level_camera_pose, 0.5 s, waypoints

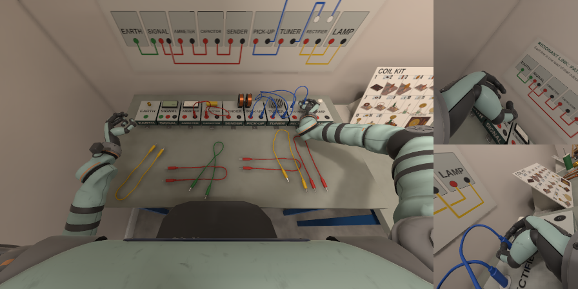R 420 499 539, -25 18 95, 97 1 26, 0, tips 15 30 89, 16 47 91, 6 38 53. L -291 377 328, 65 0 76, 76 0 -65, 11, tips 15 -23 90, 14 -57 91, 5 -37 62. Base. Head 0 55. Camera 576, 0 87 50, 100 0 0
R605625385475518595597501526000t500500500i500500500m500500500 L427594332565500576576500435011t500500500i500500500m500500500 B500500500 E500500

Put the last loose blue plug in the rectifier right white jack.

R605626385t503517491i504482486 L427594332565500576576500435012t500501500i499499500m500500499 E500499
